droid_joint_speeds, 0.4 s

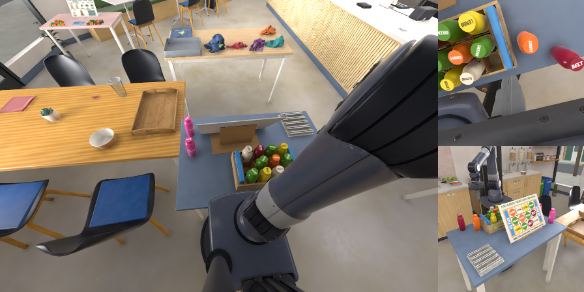R joints 54 12 101 0 67 -53, 260 -281 1124, 0 0 -100, -2 -100 0, 0. Torso joints 590. Base. Head -6 57. Camera 9 145 1602, 54 -6 -84, -11 -99 0

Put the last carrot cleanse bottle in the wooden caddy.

[0.08, 0.39, -0.03, 0.00, -0.35, -0.07, 0.54, 0.000, 0.000, 0.000, 0.000, 0.00, 0.00]
